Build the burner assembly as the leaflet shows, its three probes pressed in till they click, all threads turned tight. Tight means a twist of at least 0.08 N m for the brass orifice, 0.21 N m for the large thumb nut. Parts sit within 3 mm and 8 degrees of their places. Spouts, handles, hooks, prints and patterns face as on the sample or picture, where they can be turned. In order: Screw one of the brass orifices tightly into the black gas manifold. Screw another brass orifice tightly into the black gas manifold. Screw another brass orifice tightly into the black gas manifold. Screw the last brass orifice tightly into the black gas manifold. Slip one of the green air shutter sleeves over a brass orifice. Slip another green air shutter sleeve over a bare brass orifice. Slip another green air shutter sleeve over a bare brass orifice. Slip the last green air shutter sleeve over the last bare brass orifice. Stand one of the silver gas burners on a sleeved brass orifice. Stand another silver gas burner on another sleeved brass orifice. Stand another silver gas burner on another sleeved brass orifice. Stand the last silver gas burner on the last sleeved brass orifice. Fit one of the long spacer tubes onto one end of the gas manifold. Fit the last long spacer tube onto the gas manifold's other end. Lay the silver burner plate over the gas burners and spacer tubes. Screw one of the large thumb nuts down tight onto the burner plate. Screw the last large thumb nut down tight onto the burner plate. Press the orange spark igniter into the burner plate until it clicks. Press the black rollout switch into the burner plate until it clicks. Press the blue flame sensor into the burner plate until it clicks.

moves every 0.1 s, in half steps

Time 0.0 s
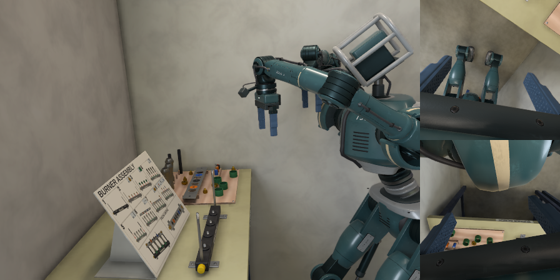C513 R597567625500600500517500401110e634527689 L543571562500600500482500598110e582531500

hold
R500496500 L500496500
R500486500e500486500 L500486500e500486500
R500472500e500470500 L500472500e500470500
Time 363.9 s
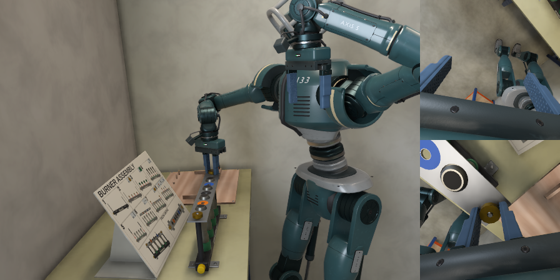C513 R494612588500600499430501571029e496559663 L555536474500600500460500592110e614515443

R502502502500608498500
R502502502500608500500e502504500
R502502500500608500500
R502502500500608500500
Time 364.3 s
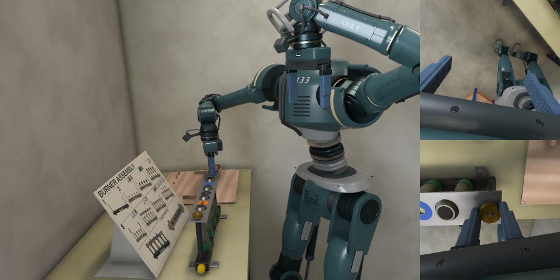C513 R494612588500600499502501600029e496560663 L556536474500600500460500592110e614515443

R502502500500608498500
R502502500500602498500
R502502500500574500500
R502502500500540500510
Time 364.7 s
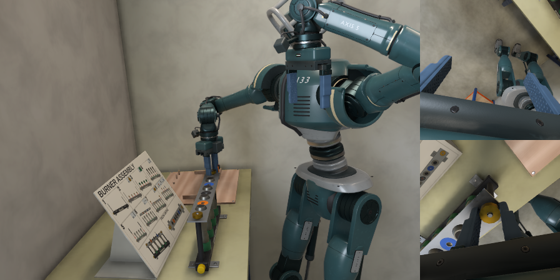C513 R494612588500600499565500576029e497562663 L556536474500600500460500592110e614515443

R502500500500516500507
hold
hold
R498500500500492500500
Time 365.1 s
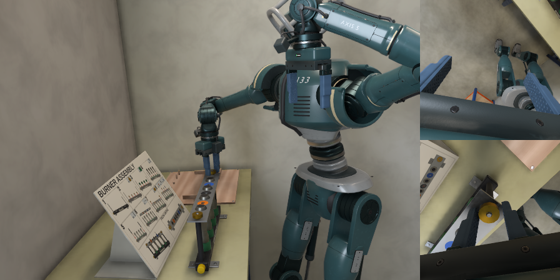C513 R494612588500600500570500571036e497563663 L556536474500600500460500592110e614515443

R500500500500454500500
R500500500498414500500e497486503
R500500500498394500500
R500500500500390500500
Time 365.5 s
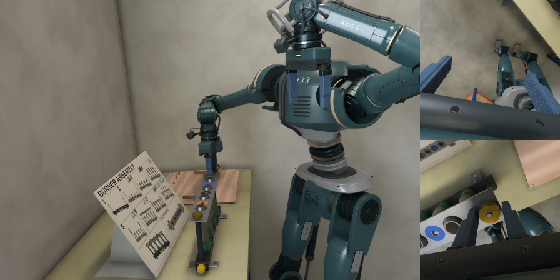C513 R494612588501600499526501597036e496561663 L556536474500600500460500592110e614515443

R500500500500388500500
R500500500500388500500
R500500500500388502500
R500500500500388502500
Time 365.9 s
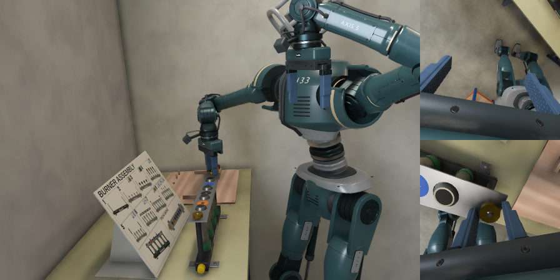C513 R494612588500600499447501585036e496559663 L556536474500600500460500592110e614515443

R500500500500388500500e496486499
R500500500500390500500
R500500500500388500500
R500500500500388500500
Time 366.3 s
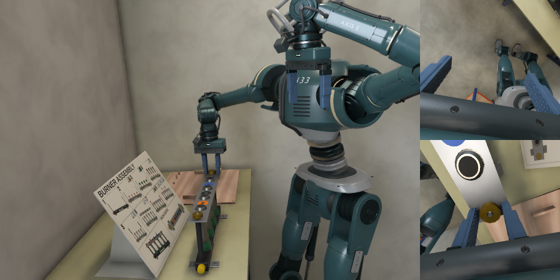C513 R494612588500600499402501518036e495557663 L556536474500600500460500592110e614515443

R500500500500390500500
R500500500498388500500
R500500500498388500500
R500500500500388500500
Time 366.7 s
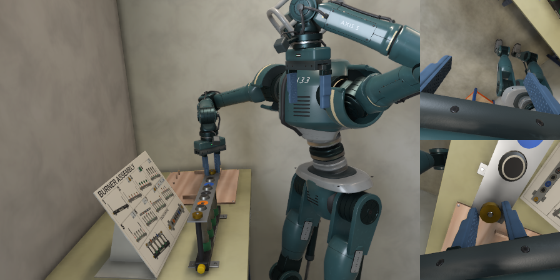C513 R494612588501600498420500441036e495556664 L556536474500600500460500592110e614515443

R500500500500388500500e497490497
R500500500500388500500
R500500500500390502500
R500500500500390502500
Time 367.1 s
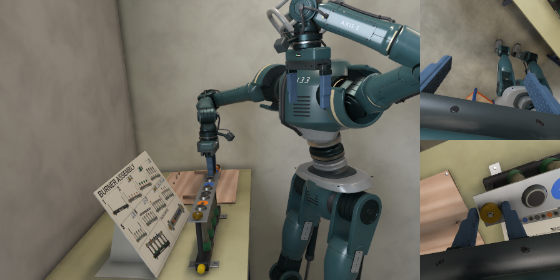C513 R494612588501600499488499401036e495554663 L556536474500600500460500592110e614515443

R500500500500388500500
R500500500500388500500
R500500500500388500500e496486499
R500500502500394500500
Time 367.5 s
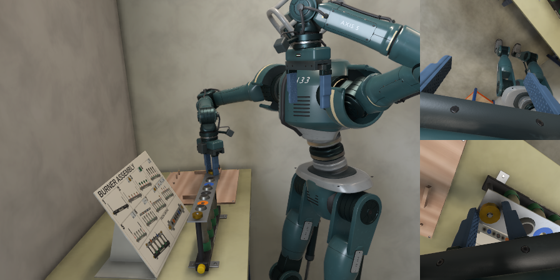C513 R494612588501600499565498424036e494553663 L556536474500600500460500592110e614515443

R500500502500426500500
R500500500500458500500
hold
R500500500500496500500
